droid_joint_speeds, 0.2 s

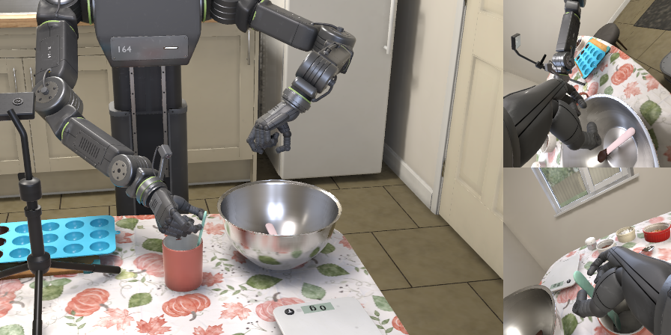R joints 53 8 -66 49 -152 8 -83, 701 62 136, 25 87 -42, 96 -28 1, 17, tips 14 19 91, 15 59 92, 5 37 60, -9 34 51, -19 33 46. L joints 60 54 -59 89 103 -70 -67, 535 226 206, 14 -1 -99, -1 100 -2, 16, tips 14 -19 91, 14 -59 92, 5 -37 62, -8 -34 56, -17 -33 50. Torso joints 754. Camera 1895 -89 772, -90 18 -39, 19 98 1

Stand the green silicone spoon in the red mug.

[-0.07, 0.23, 0.09, 0.40, -0.04, 0.18, 0.02, 0.80, 0.000, 0.000, 0.000, 0.000, 0.000, 0.000, 0.000, 0.000, 0.000, 0.000, 0.002, 0.005, 0.000, 0.000, 0.000, 0.00, 0.00, 0.00, 0.00, 0.00, 0.00, 0.01, 0.80, 0.000, 0.000, 0.000, 0.000, 0.000, 0.000, 0.000, 0.000, 0.000, 0.000, 0.000, 0.000, 0.000, 0.000, 0.000, 0.000]
